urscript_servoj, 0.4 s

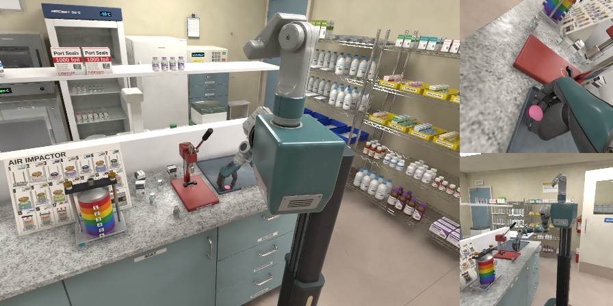R joints -48 19 62 92 86 -72 -77, 92 -526 20, 0 1 -100, 98 22 0, 24, tips 15 29 124, 21 66 125, 4 68 125, -12 62 122, -27 64 110. Torso joints 892. Base. Camera 302 597 789, -17 -88 -45, -99 16 5
servoj([-0.8295, 0.3231, 1.0857, 1.6080, 1.4983, -1.2504, -1.3521])
rq_move(192)
set_thumb([0.015, 0.029, 0.124])
set_index([0.021, 0.066, 0.125])
set_middle([0.004, 0.068, 0.125])
set_ring([-0.012, 0.062, 0.122])
set_little([-0.027, 0.064, 0.110])
set_torso([0.892])
set_base([0.000, 0.000, 0.0000])

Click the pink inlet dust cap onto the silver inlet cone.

servoj([-0.8403, 0.3247, 1.0970, 1.6305, 1.5027, -1.2589, -1.3329])
rq_move(235)
set_thumb([0.017, 0.047, 0.118])
set_index([0.020, 0.053, 0.121])
set_middle([0.004, 0.059, 0.122])
set_ring([-0.012, 0.060, 0.122])
set_little([-0.027, 0.062, 0.110])
set_base([0.000, 0.000, -0.0004])
